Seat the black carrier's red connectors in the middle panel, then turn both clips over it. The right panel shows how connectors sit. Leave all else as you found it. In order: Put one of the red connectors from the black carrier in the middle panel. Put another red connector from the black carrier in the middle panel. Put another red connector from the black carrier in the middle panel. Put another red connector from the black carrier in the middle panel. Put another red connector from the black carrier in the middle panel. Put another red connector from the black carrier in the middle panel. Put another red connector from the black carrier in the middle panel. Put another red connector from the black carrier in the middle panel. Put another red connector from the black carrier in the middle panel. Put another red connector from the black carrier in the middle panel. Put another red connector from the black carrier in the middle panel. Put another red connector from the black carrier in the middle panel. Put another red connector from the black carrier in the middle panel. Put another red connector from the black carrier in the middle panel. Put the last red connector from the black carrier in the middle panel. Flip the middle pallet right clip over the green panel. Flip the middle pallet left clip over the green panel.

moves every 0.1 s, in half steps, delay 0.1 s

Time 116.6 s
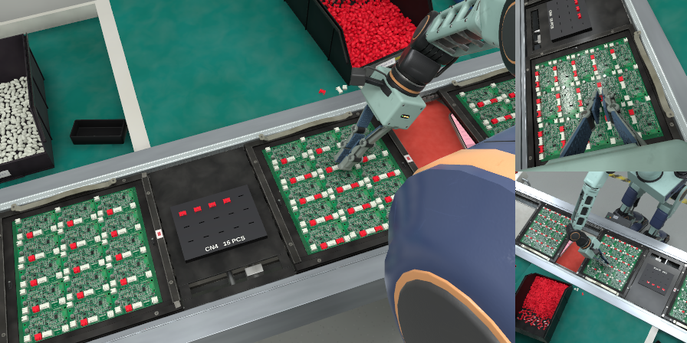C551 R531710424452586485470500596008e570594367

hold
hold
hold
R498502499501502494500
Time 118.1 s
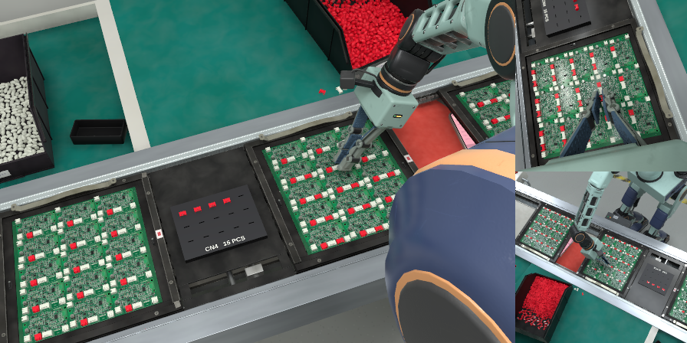C551 R530710424460591487470500595008e565592365

hold
hold
hold
R498498499
R500496500
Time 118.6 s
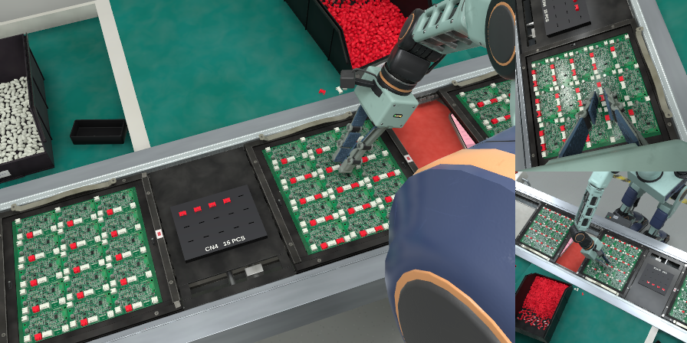C551 R530710424460591487470500595018e565592365

R500496500
hold
hold
R490488497500500500504
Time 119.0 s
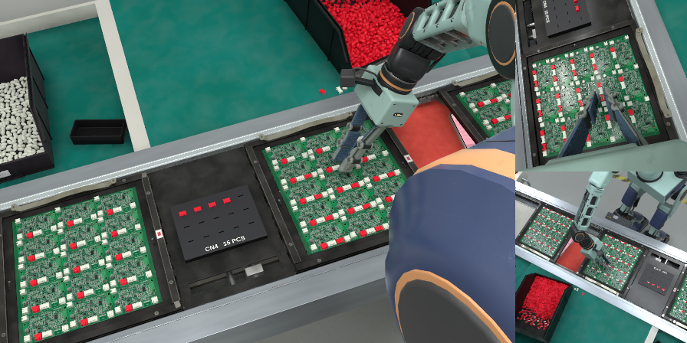C551 R530709424460591487470500595018e565591365

R479476493
R460472485
R443478478
R426488473
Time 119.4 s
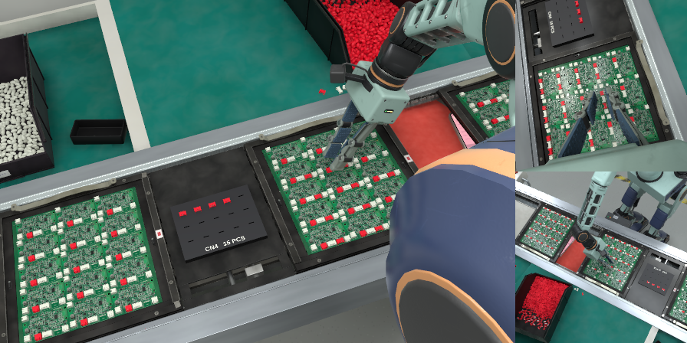C551 R522704421460591487470500595022e562588361

R418496471
R416500470
R417500468
R417500468
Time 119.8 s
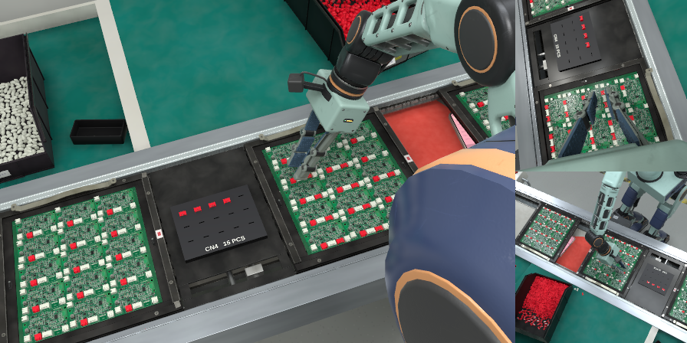C551 R504704415460591487470500595022e554587358

R414500469500500500500
R416500470
R416500470
R426500473
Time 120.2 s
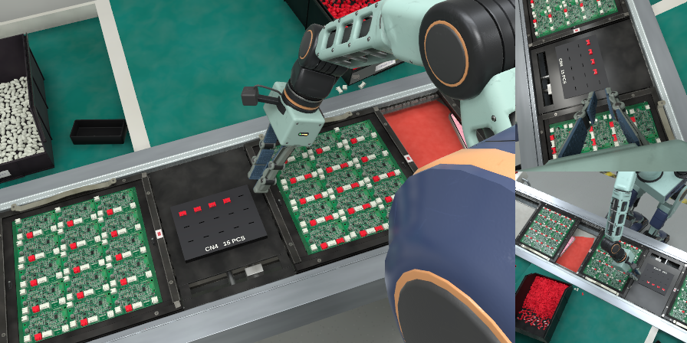C551 R485704409460591487470500595022e545587355

R437502477
R454504484
R470506488500500500500
R485508494
